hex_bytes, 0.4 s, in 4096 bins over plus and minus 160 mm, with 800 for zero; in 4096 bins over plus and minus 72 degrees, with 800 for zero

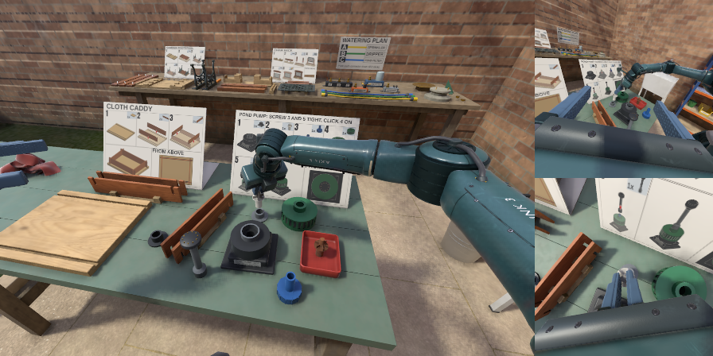R -26 417 518, -18 90 40, 90 -1 43, 11. L -399 196 320, 89 7 46, 46 -2 -89, 110. Base. Camera 1338, 0 59 81, 100 0 0

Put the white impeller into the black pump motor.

6A161A439836802797FF5800800800800800800000800800800
